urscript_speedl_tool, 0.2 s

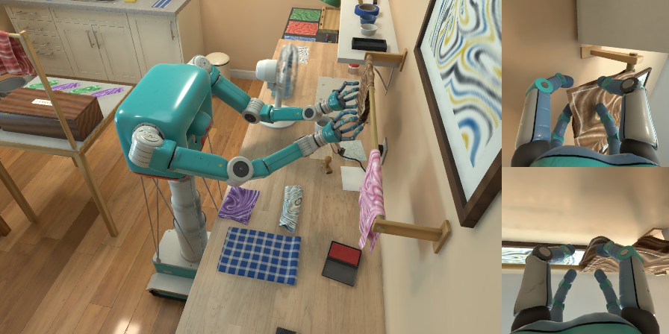R 368 746 1022, 79 -61 -7, -27 -46 85, 44, tips 0 -29 123, 29 0 123, 0 29 123, -28 0 123. L 424 756 1235, 77 -62 -16, -28 -56 78, 48, tips 0 31 123, 31 0 123, 0 -31 123, -31 0 123. Base. Camera 2011, 0 69 73, 100 1 0

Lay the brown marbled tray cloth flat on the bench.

speedl(in_tool([0.005, 0.012, -0.010, 0.03, -0.01, 0.04]), a=5) # right
rq_move(177) # right
set_thumb([0.000, -0.003, 0.000]) # right
set_index([0.003, 0.000, 0.000]) # right
set_middle([0.000, 0.003, 0.000]) # right
set_ring([-0.007, 0.000, 0.000]) # right
speedl(in_tool([-0.001, -0.002, -0.005, 0.00, 0.00, 0.00]), a=5) # left
rq_move(170) # left
set_thumb([0.000, 0.003, 0.004]) # left
set_index([0.008, 0.000, 0.004]) # left
set_middle([0.000, -0.007, 0.004]) # left
set_ring([-0.008, 0.000, 0.004]) # left
set_base([0.000, 0.000, 0.00])
